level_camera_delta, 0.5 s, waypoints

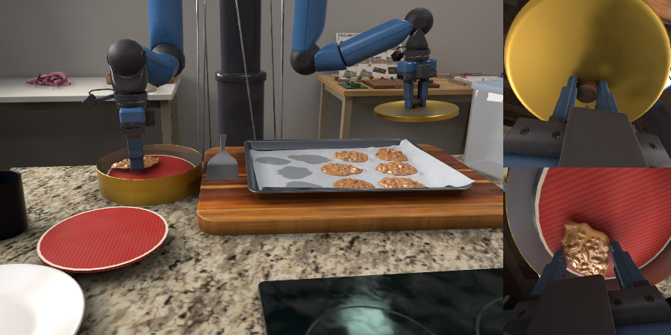R -258 317 877, 0 100 0, 24 0 -97, 67. L 475 254 1181, 10 99 -3, -98 9 -15, 30. Base. Camera 369, 0 36 93, 100 0 0

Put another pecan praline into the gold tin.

R499510502500500500515 L500500500500500500470 B500500500
